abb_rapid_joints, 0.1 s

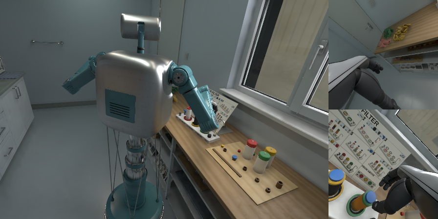R joints 2 37 -3 124 8 -97 59, 398 -392 189, 1 1 -100, 71 -71 0, 42, tips 14 19 124, 24 76 126, 6 76 126. L joints -22 47 46 125 62 -83 1, 329 482 281, 0 0 -100, -100 0 0, 96, tips 15 12 123, 21 -106 124, 4 -106 125. Torso joints 428. Base. Camera -800 -471 741, 85 31 -43, 38 -92 8
T_ROB_R: MoveAbsJ [2.5,37.2,-2.8,124.3,7.5,-97.5,59.5], vmax, fine, tool0;
T_ROB_R: g_MoveTo 41.7;
T_ROB_R: Set_thumb [14.2,18.8,124.5];
T_ROB_R: Set_index [23.7,75.5,125.5];
T_ROB_R: Set_middle [6.1,75.5,125.5];
T_ROB_L: MoveAbsJ [-21.9,47.2,45.9,124.5,61.7,-83.2,0.8], vmax, fine, tool0;
T_ROB_L: g_MoveTo 96.0;
T_ROB_L: Set_thumb [15.1,12.0,123.1];
T_ROB_L: Set_index [21.2,-105.6,124.2];
T_ROB_L: Set_middle [4.1,-106.2,125.3];
Set_torso [428.2];
Set_base [0.0,0.0,0.0];

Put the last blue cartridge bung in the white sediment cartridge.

T_ROB_R: MoveAbsJ [2.3,39.9,2.4,127.2,11.7,-102.6,59.6], vmax, fine, tool0;
T_ROB_R: g_MoveTo 42.8;
T_ROB_R: Set_thumb [15.1,18.1,124.5];
T_ROB_R: Set_index [23.7,76.0,125.5];
T_ROB_R: Set_middle [6.1,76.0,125.5];
T_ROB_L: MoveAbsJ [-21.9,47.2,45.8,124.6,61.6,-83.2,0.8], vmax, fine, tool0;
Set_base [-0.1,-0.1,0.0];
